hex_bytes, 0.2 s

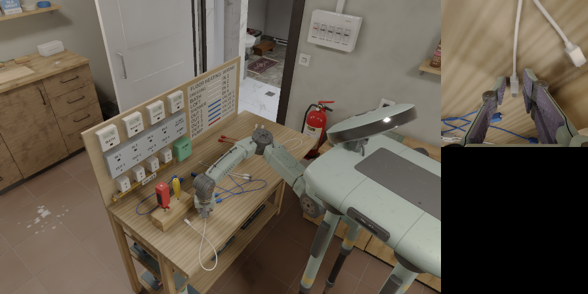R -57 1091 918, 0 97 26, -100 0 -2, 27. Base. Camera 1919, 1 62 79, 100 -1 0

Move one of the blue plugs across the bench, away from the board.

77F7C26E27F98027E5C57800800800
